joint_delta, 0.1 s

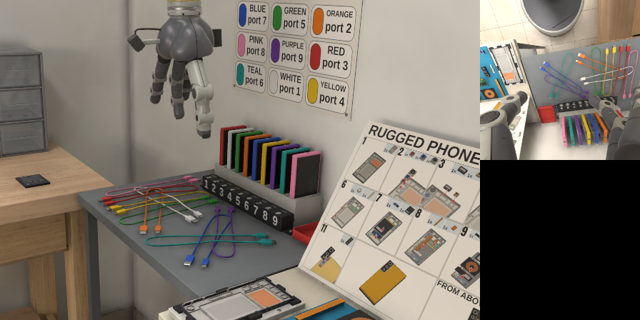R joints 16 23 -9 120 -4 40 -98, 494 -197 263, 6 -3 -100, 53 85 1, 117, tips 0 -74 176, 30 125 157, 0 66 178, -30 125 157. Torso joints 916. Base. Camera -263 -810 473, 80 53 -29, 56 -83 4

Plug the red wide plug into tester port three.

R427511466521526451679482t500508500i500500500m500488500r500500500 B500500500
